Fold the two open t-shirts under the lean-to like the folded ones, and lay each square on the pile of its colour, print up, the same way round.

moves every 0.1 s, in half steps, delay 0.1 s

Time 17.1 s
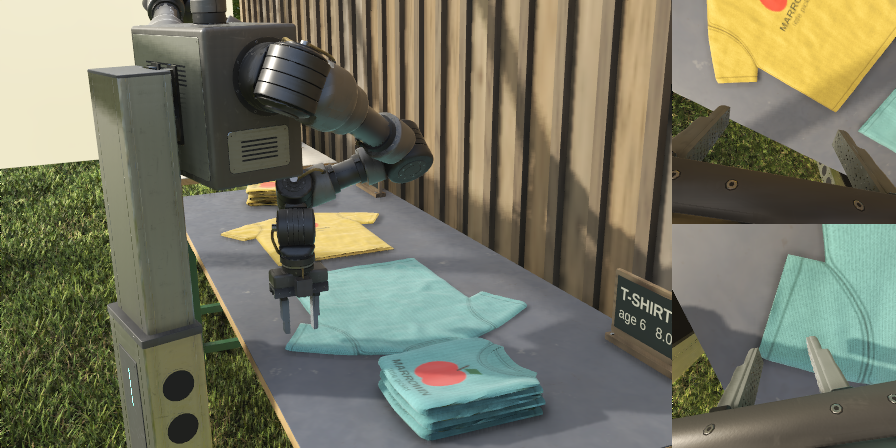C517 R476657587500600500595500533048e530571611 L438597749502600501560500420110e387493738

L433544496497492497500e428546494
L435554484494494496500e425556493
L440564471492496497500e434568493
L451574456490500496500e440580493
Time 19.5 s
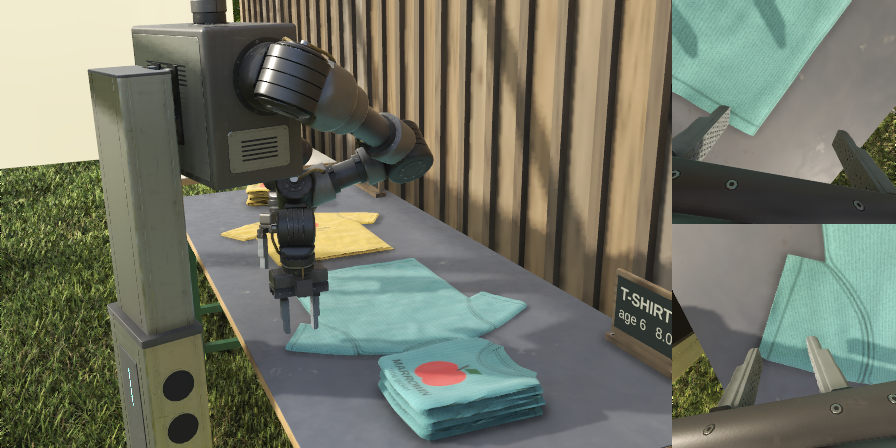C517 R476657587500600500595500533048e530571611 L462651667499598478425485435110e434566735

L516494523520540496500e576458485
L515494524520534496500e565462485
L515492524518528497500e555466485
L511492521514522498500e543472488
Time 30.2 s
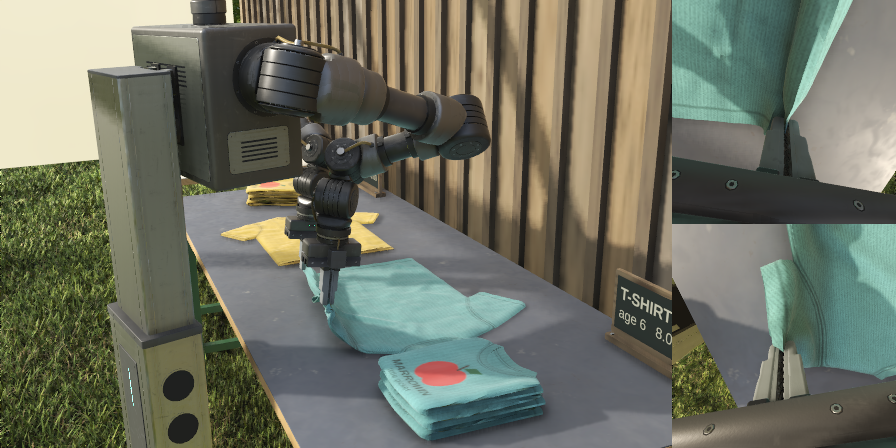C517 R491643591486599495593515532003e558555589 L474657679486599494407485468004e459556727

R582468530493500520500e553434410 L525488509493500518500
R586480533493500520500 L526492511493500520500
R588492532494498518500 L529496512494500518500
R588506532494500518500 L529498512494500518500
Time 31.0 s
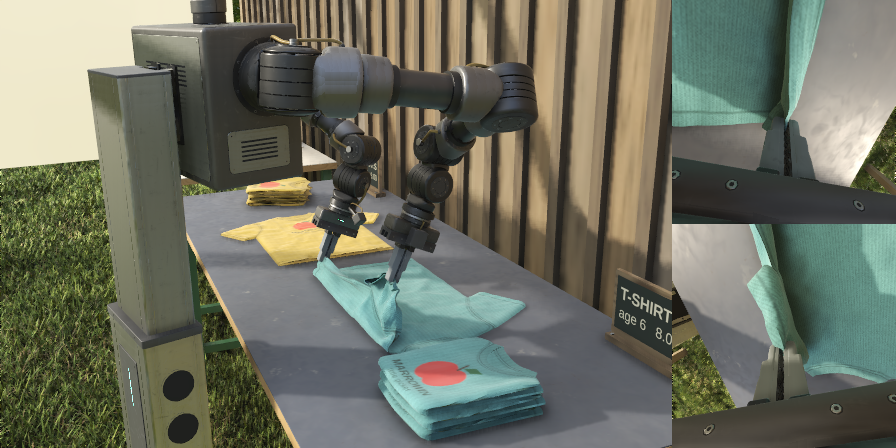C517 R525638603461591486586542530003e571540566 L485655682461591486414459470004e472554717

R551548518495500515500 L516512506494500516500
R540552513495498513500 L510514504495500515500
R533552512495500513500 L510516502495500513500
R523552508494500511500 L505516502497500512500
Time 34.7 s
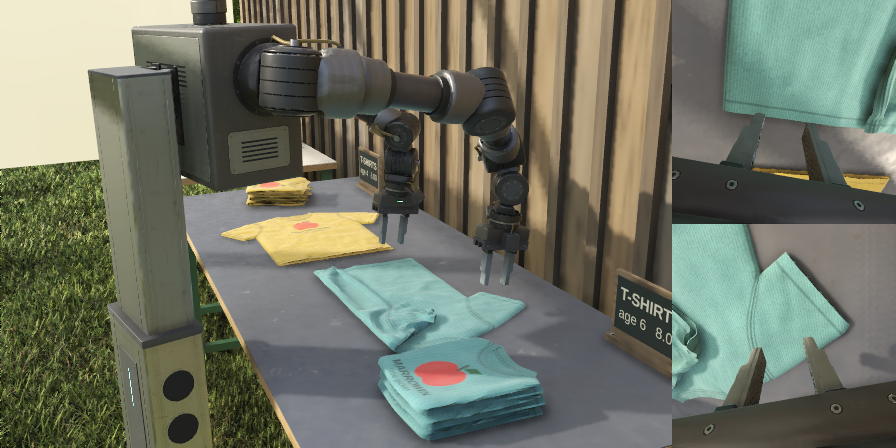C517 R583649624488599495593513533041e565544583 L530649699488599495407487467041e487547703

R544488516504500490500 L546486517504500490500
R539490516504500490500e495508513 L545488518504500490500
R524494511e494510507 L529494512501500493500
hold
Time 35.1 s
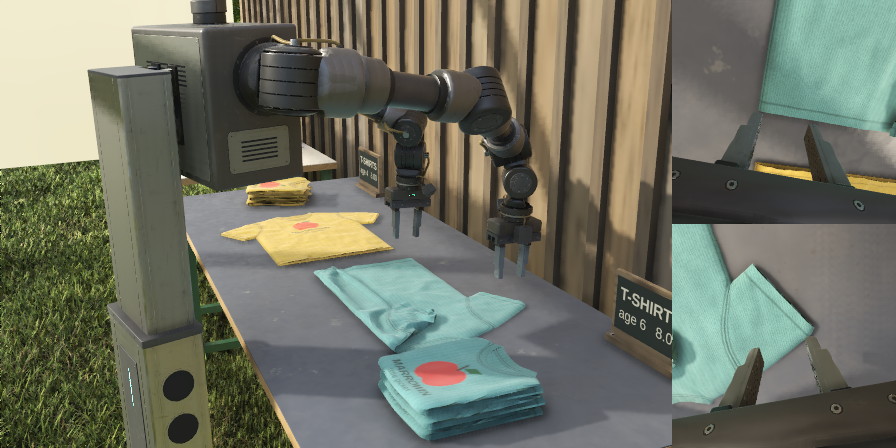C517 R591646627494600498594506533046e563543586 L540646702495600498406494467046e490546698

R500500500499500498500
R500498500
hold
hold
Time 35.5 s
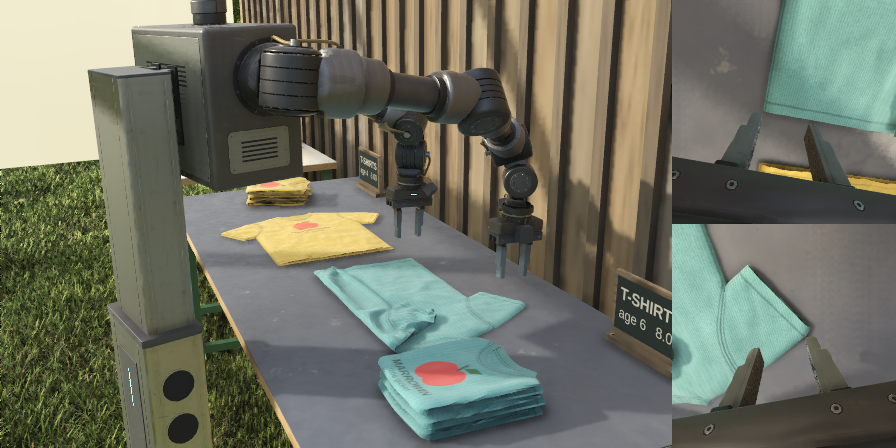C517 R592646627495600498594505533046e563544586 L540646702495600498406495467046e490547697

R503522501 L502520499500500500497
R506542499500498500497 L503540501500498500496
R506550499 L503552501
R509544501 L506546504
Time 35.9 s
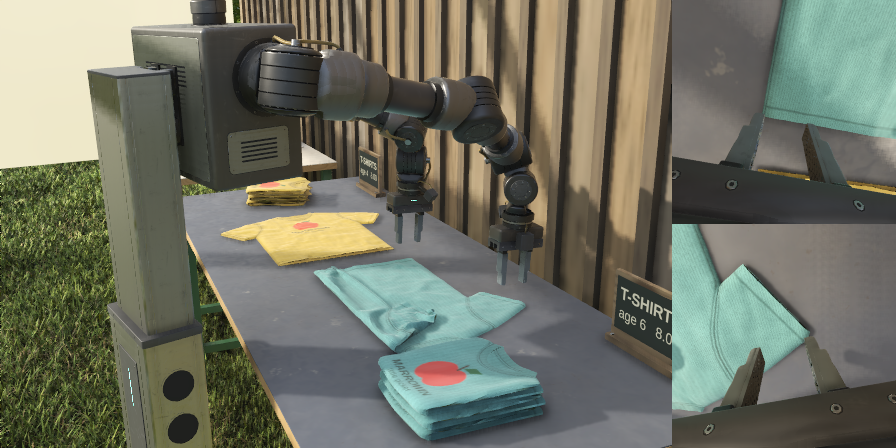C517 R593653627495600498594505534043e560550589 L541653703495600497406494466042e491553692

R504540500 L504540500e507540456
R502536499e468546522 L503534501502500499497e503536460
R501532497e467544520 L501532502
R502528499500500500497e468540518 L502528499
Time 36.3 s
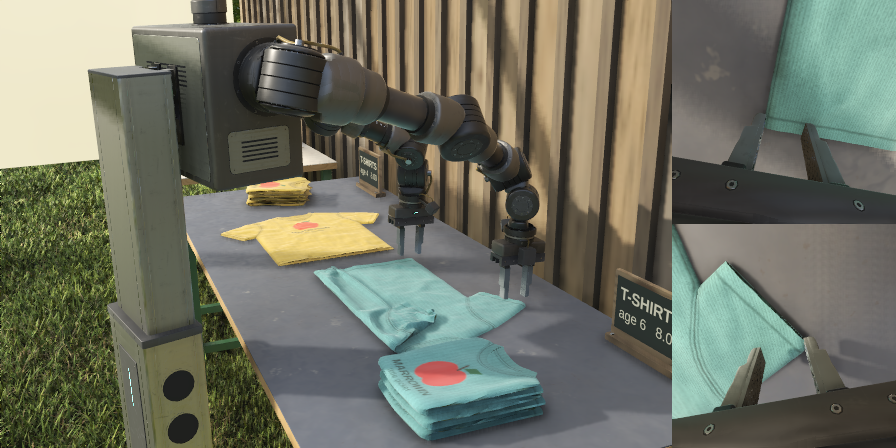C517 R593661627495600498594506534043e553559594 L541660703495600498406494466039e492561683

R504522498e475532513 L502522499
R503518501 L503516501
R500512500 L500512500
R498508501 L499508498
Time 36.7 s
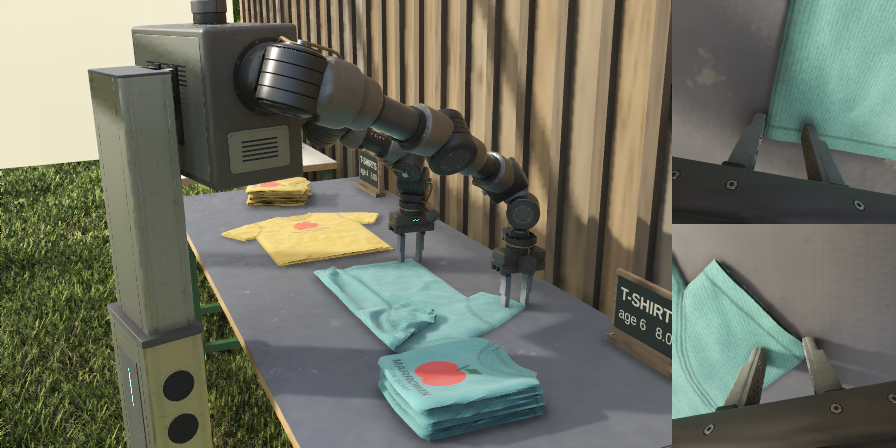C517 R594664627495600498594506534040e550564596 L542664703495600498406495466039e491565680

R497510499
L500504500500500500497e499494509
Le499494509
hold
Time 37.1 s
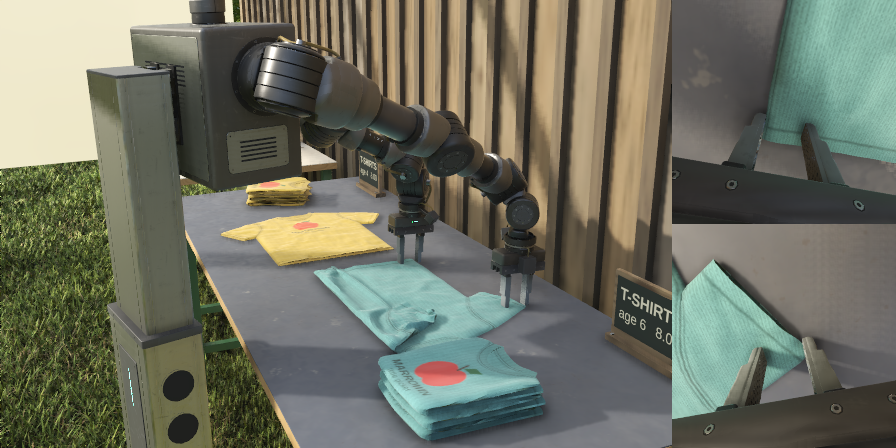C517 R594664627496600498594505534040e549565596 L541665703495600498406495466036e491565680

hold
hold
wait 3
R495510498501498502494 L501502502500500500496
R491510495501498502490 L498502501500500500490
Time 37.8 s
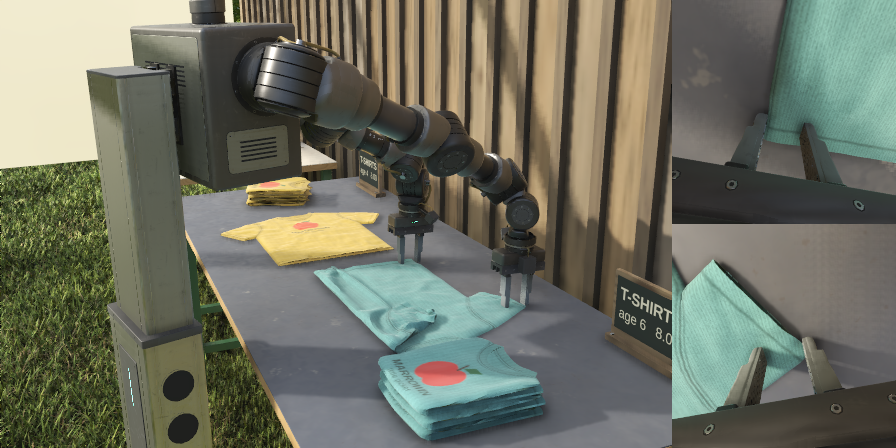C517 R594664627496600498594504534040e549565596 L541665703495600498406495466036e491565680

R490510496 L496502500
R486510493499500503492 L495502498500500500495
R484510494 L493502499
R486510493499500503494 L492502497498500501494
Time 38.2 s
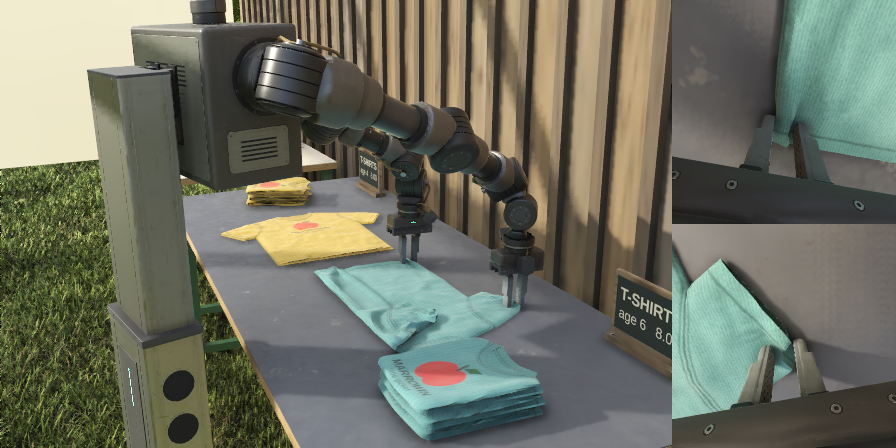C517 R593664627496600499594504535022e552563594 L540665703496600498406495466021e491563683

R486510493 L494502496
R487510495499500503494 L495502498501500502495
R489510494 L495502498
R489508494499500503496 L495502498500500500497
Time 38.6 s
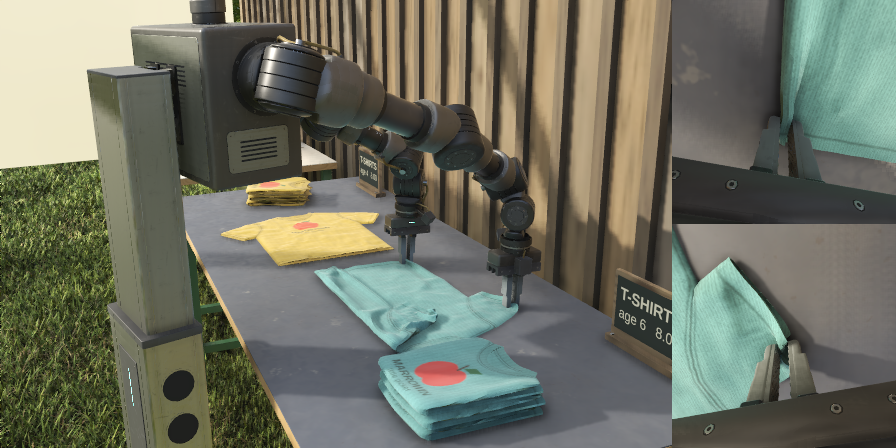C517 R592664627496600498594504535011e553562593 L539665702495600498406495466011e491562685

R489508494 L495502498
R490510496 L496502500
hold
hold
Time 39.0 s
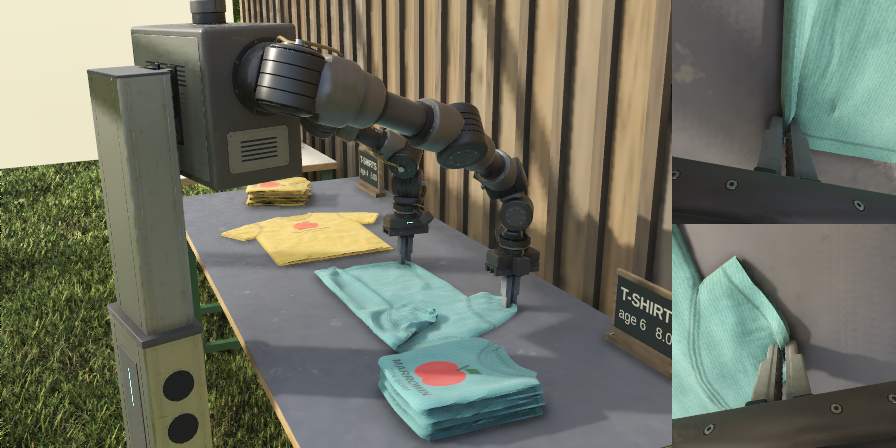C517 R590664626496600498594505534006e555560591 L538665702496600498406495466006e490561688

hold
R494510496498500501495 L502502499500500500495
L500504500
hold
hold
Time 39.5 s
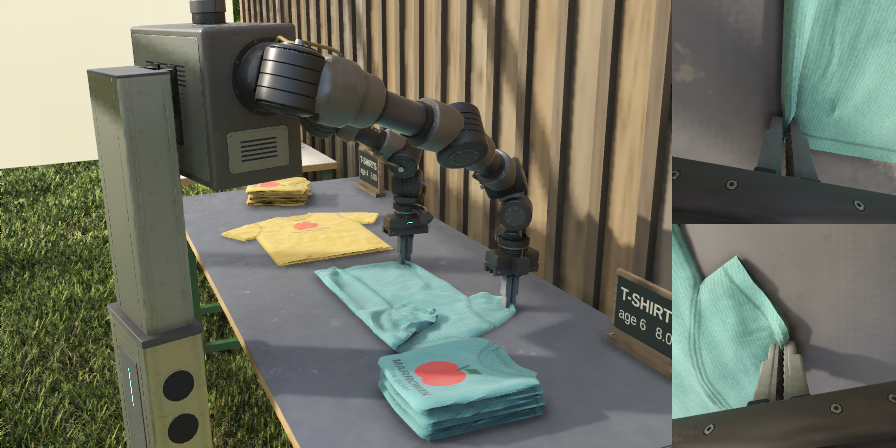C517 R590664626496600498594505534003e555560591 L538665702496600498406495466005e490561688

hold
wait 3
R494490496500500500500 L498498501501500497500
R491470495501500497500 L498486501502500495500
R494452496502500495500 L496480502504500490500
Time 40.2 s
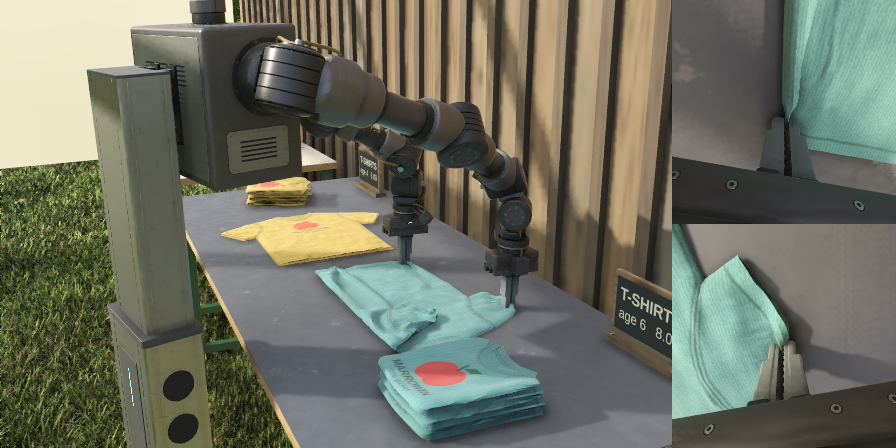C517 R590664626496600498594505534003e556559590 L537665702496600498406496466003e490560690

R488446497503500492500 L495476498503500488500
R478440494505500491500 L490476498505500485500e467478566
R470438491505500491500 L490474498505500485500
R461438486504500490500 L487476495506500484500
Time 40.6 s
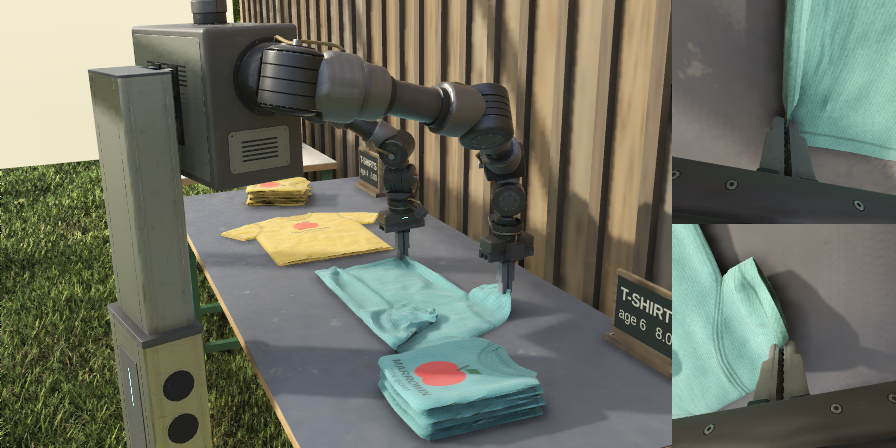C517 R587654625501600500594499535003e565549579 L537660701504600501406504466003e484553703

R451440482502500490500 L483478492506500482500
R439444478504500490500e521468448 L476478490506500482500
R430448473504500490500 L472480490507500482500
R419456469503500488500 L469482489507500480500
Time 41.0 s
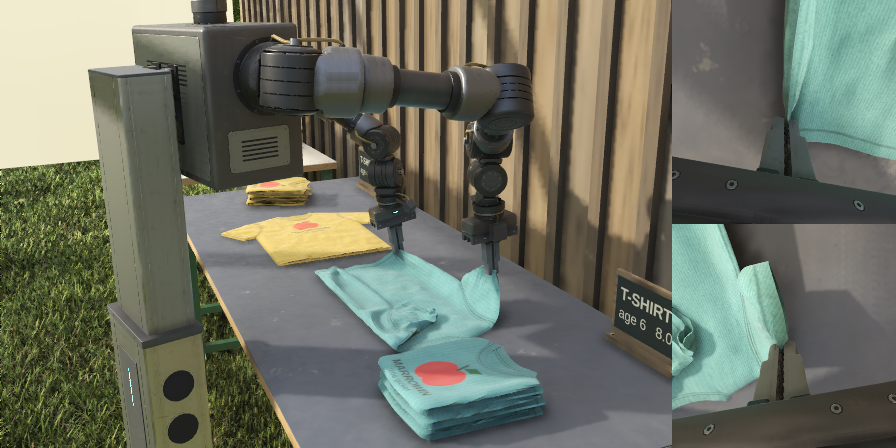C517 R576640621510599504593489534003e572538565 L533655700517598506408519466003e475549717

R412466468503500488500 L467486488507500480500
R407480466503500488500 L465490489507500480500
R405490466503500488500 L464496487507500480500
R405504466503500488500e489512541 L464502487507500480500
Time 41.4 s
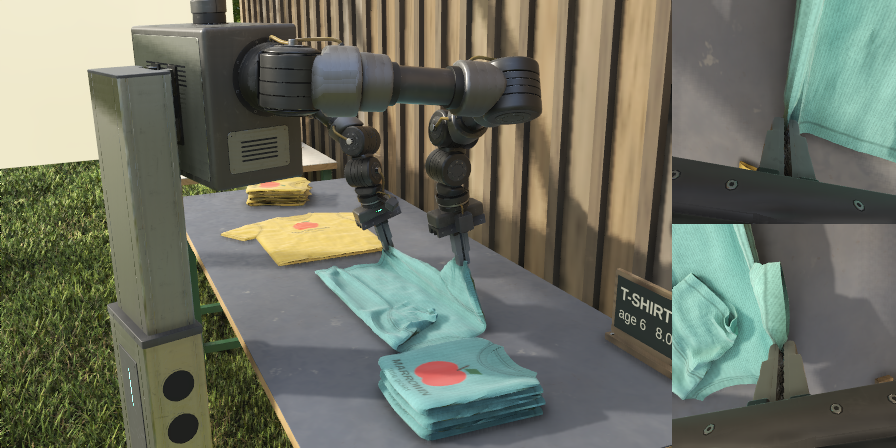C517 R558633614519598507592479533003e572537565 L526652697532594511411533468003e466549724

R408516467504500490500e480506570 L464506487507500480500e467514519
R415528469504500490500e468516583 L469510489507500480500
R425536471503500488500e458528596 L472512490507500482500
R435546475503500488500e447538601 L475516491507500482500
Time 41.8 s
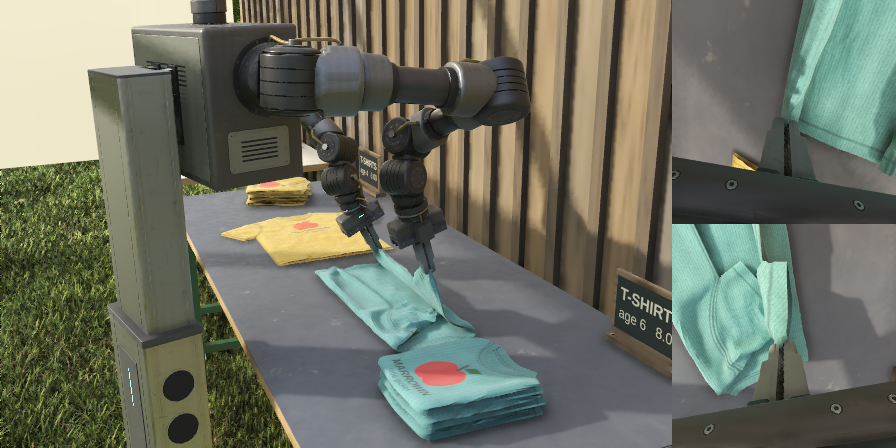C517 R540637608527596510590471533003e567541580 L519653695544588516417547469003e460553728

R443552479503500488500e437540603 L478520490507500482500e461542510
R455554482502500490500e435544588 L484520494506500482500e457546507
R466554486502500490500e439554567 L487520495504500483500e462544503
R476552490502500490500 L492518497505500485500e472534501
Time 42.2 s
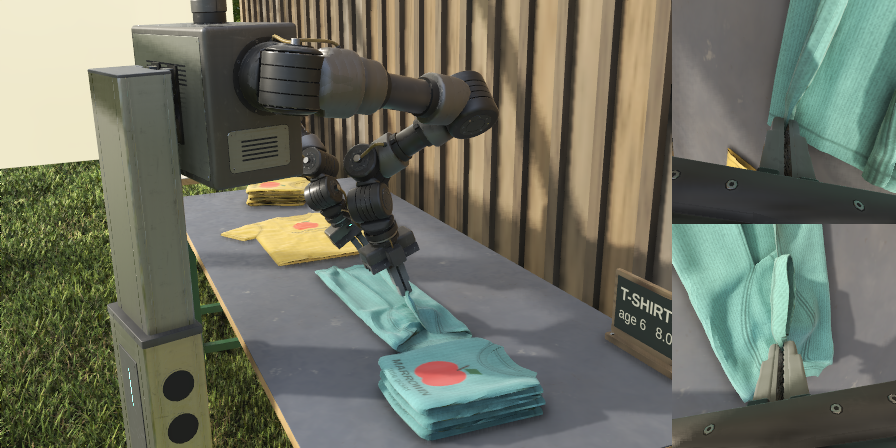C517 R530646604534593512587464533003e557547595 L515657693553582519423557471003e454559729

R483550492503500492500 L494518496505500487500e479532496
R491548495503500492500 L497518497506500489500e484530494
R497540497504500494500 L499514498504500490500e488526492
R497524499 L500508500e494514496
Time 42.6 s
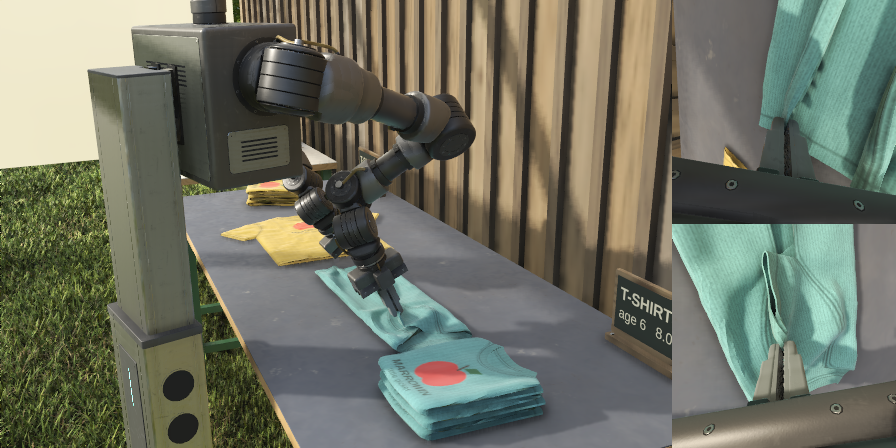C517 R526657602540591514585458532003e548559601 L514660693560576522428564473003e449566728

Le497506499
hold
R500498500499500498500
hold
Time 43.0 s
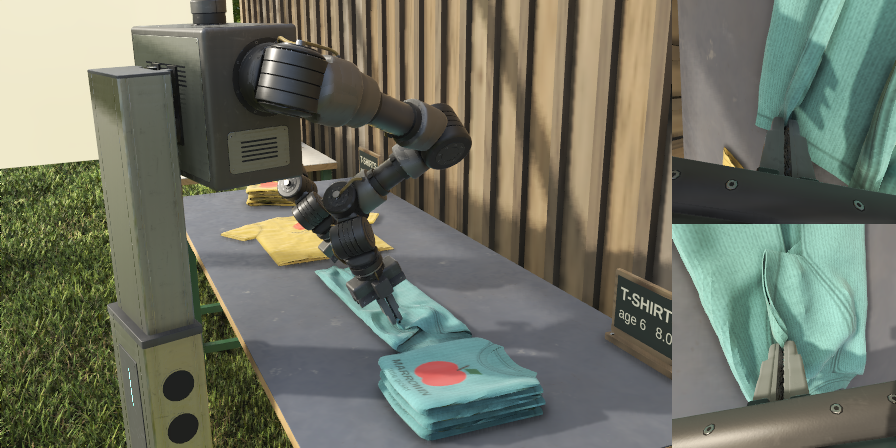C517 R526660602541590515584457531003e547562601 L514662693563575523430567474003e448568728

hold
hold
R506500499496502510510 L506498499496500510510
R509498501492502523517e571470422 L511494500490500524517
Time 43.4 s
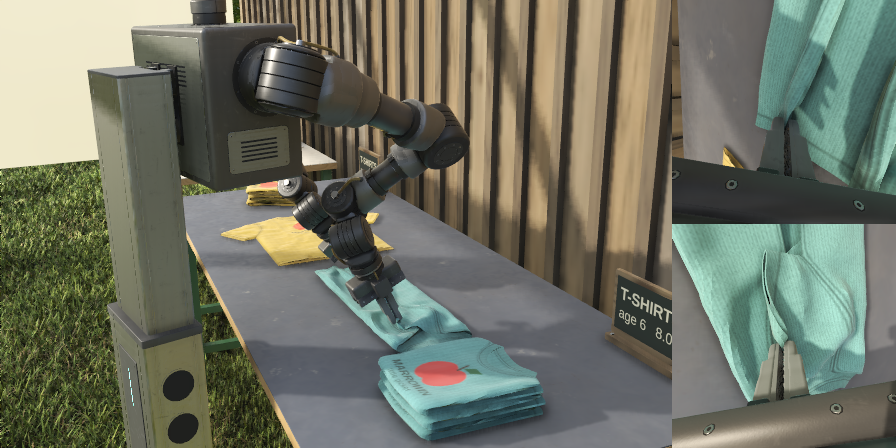C517 R526660602541590514584457532003e549561599 L513662693562575522430566474003e448568728

R510498502490500528500e581474398 L510492502489500531500
R504498500491498530500e565486398 L504496500489500535500
R496500500489500531500e550500407 L497502499487500536500
R489502500490500533500e535506418 L491506499487500536500
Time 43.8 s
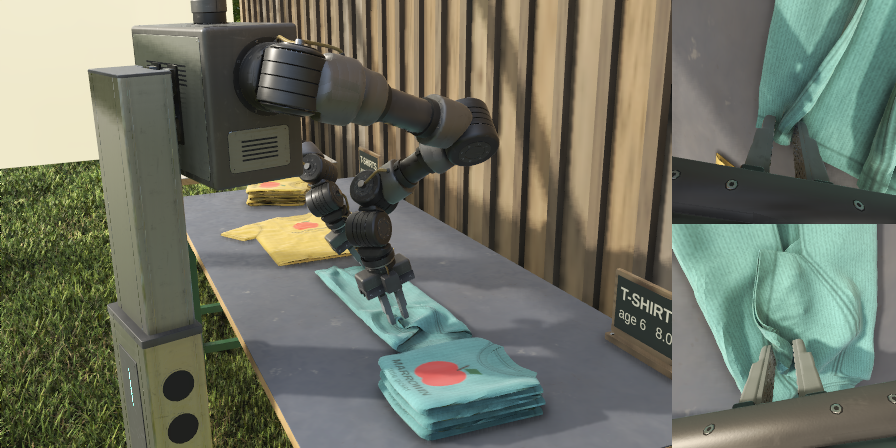C517 R527660602523597508591476534020e562558580 L515661693545588516417547470020e453564727

R486504497488500533500e525504435 L488508498486500539500
R485504495489500531500 L488506497486500539503
R482502493490500528500 L487504495487500536500
R476500490492500523500 L482502493488500533500
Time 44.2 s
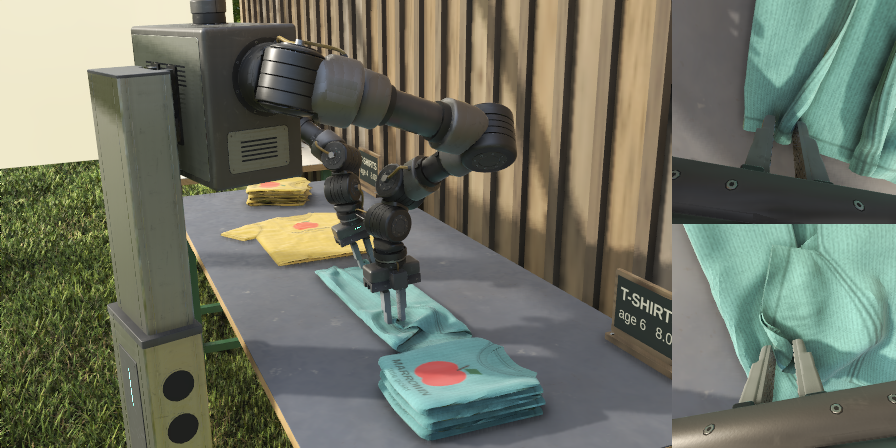C517 R524660602501600500594499534020e566558570 L513662693520598507408521466023e461561723

R469498489493500520500 L472500490489500531497
R467498488494500518500 L467498488489500531500
R469500487493500518500 L464500487489500531496
R472498490494502516507 L467498488490500528508
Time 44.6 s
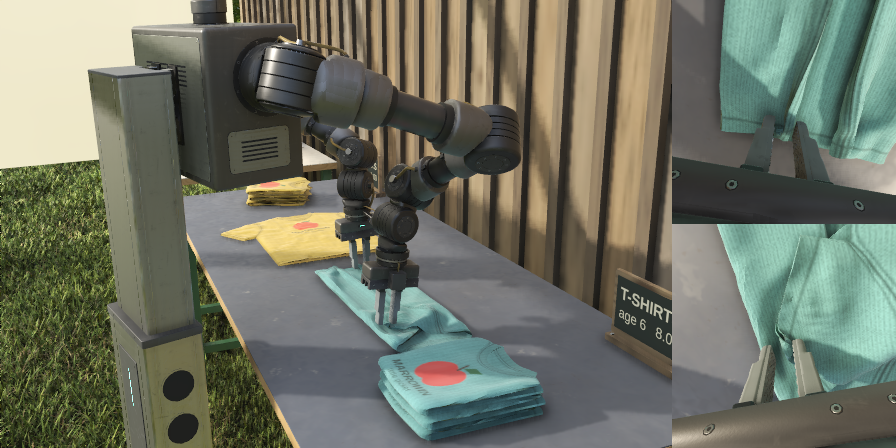C517 R518660600487599495593514534020e566559568 L507662690498600499406498466019e467560719

R481488495496512506500 L470488491
R487474501499522494512 L472476496500500504515
R492458506501528487500 L471462504503500497500
R491446510501528487506 L471450508502500495506e474466535
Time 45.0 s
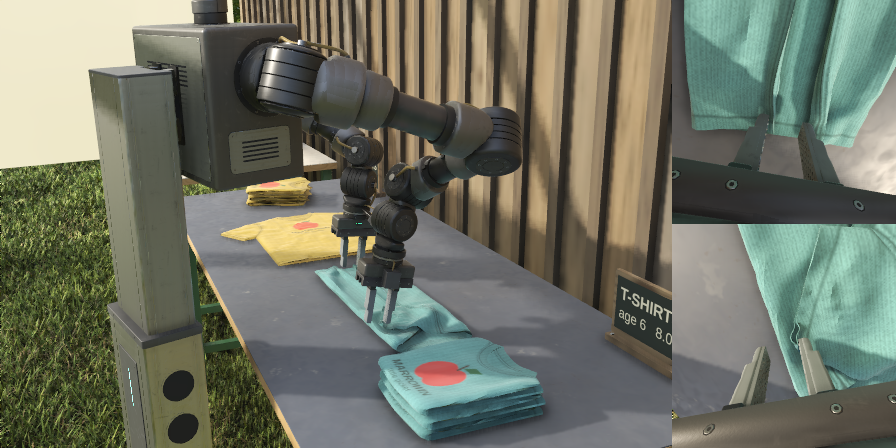C517 R515657599485599495596516524032e566558569 L501659689489599496407488466034e465558722

R493442514501528487500 L471444512501500493500e469458539
R495444515501528487500 L472444516501500493500
R497450519500532489500 L473448518502500495500
R499456524499534494500 L473450522501500497505
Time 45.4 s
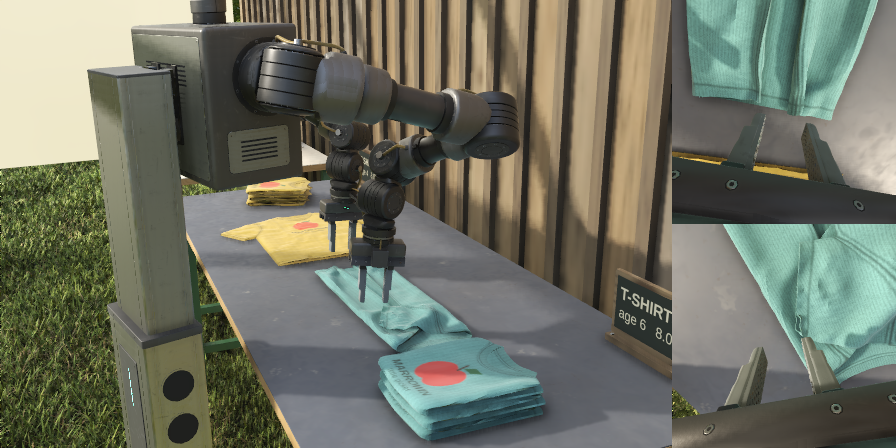C517 R513645602493600498600507504038e566550576 L495648692494600497406494466040e458550729

R503460533500536496500 L471452530501500497500e462458533
R507462538500536496503 L468452537502500495500e460444534
R510464544499536494500 L466452543e452444536
R515464550499536494504 L464452548501500497505e446456532
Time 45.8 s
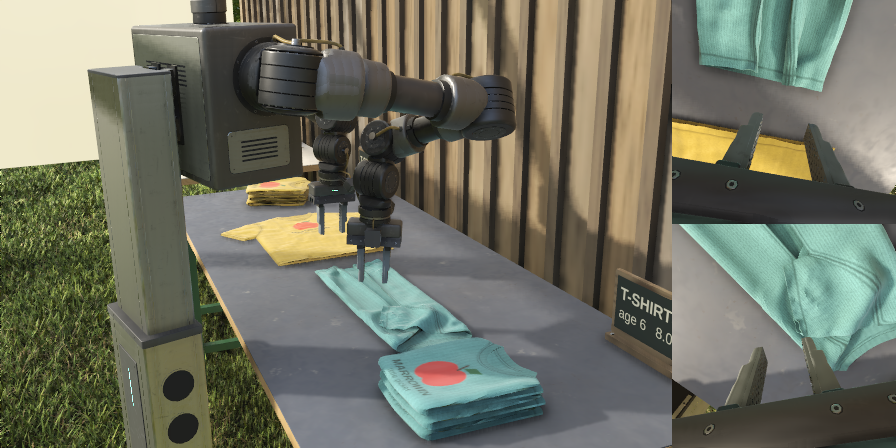C517 R514637609496600499598504479040e565543583 L489638698498600499406497466045e450540736

R515468557500536496500e488454538 L463452555501500497500e437462531
R517470556500534496500e485444541 L466456553500500496500e436466527
R511482537500522496500e486456534 L478470535501500497500
R504492516 L491488515
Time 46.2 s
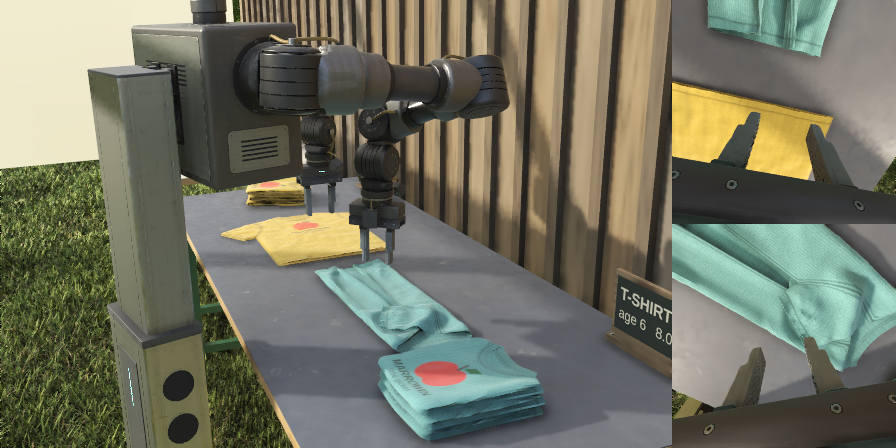C517 R518630620500600500590500456042e562534590 L482628709500600499406500465050e438533742

R502500499500502500500
hold
hold
hold
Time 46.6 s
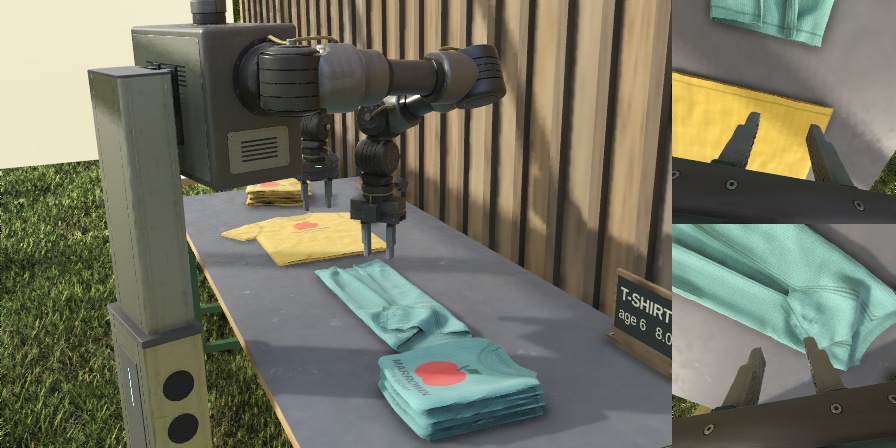C517 R518630620500600500589499454042e562533591 L482628710500600500406500465050e438533742

hold
R496500502 L496500502
R498500501 L498500501
hold
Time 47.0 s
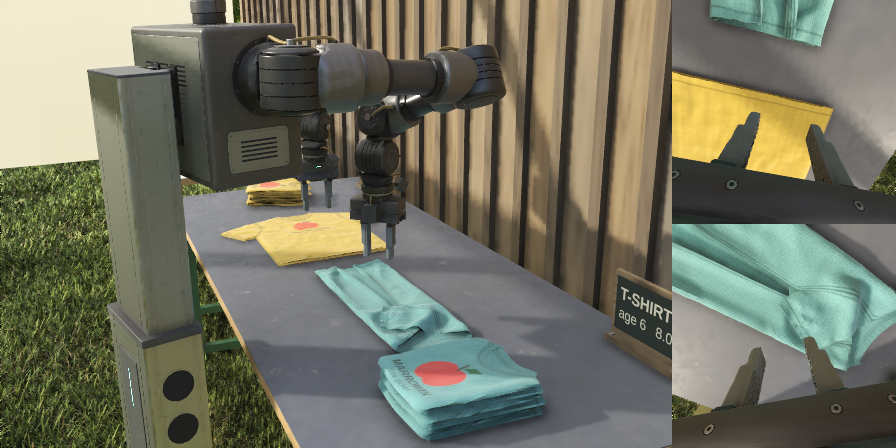C517 R518630620500600499589499454042e562533591 L481628710500600500406500465050e438533742

hold
hold
L502500499 B500500502
R499500503 L504500498 B500500504
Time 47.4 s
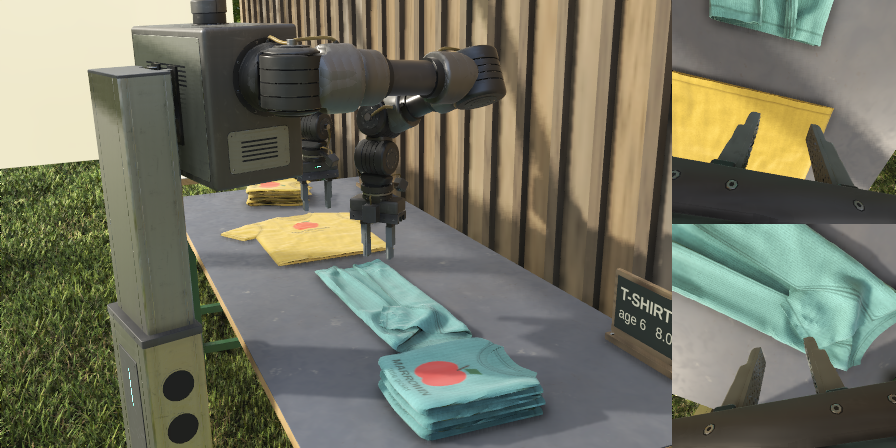C517 R518630620500600500589499454042e562533591 L482628710500600500406500465050e438533742

R500500504500498500500 L506500498500502500500 B500500506
R498500505 L506500498 B500500508
R498500505500498500500 L507500495500502500500 B500500510
R496500506500498500500 L510500493500502500500 B500500512
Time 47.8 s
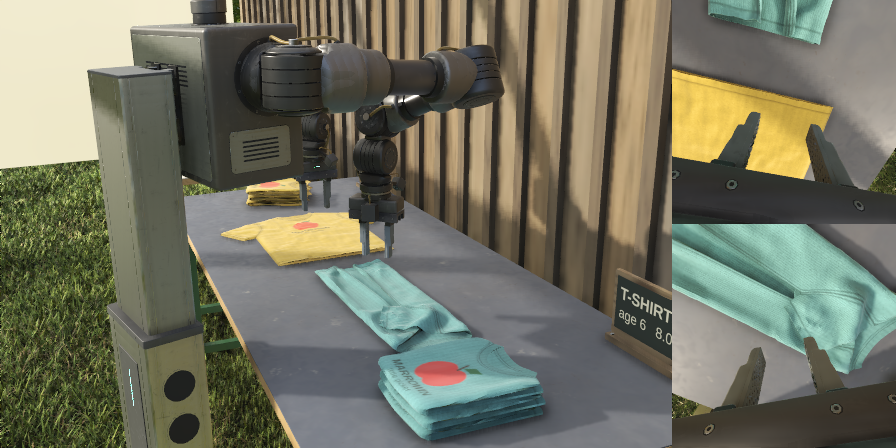C517 R517630623500600500590500456042e562533593 L481628710500600500406500465050e436533742

L515500494500504500500 B500500513
R497500503500498500500 L518500492500506500500 B500500514
R500500504 L522498491500506500500 B500500516
R498500505 L524498490500506500500 B500500518
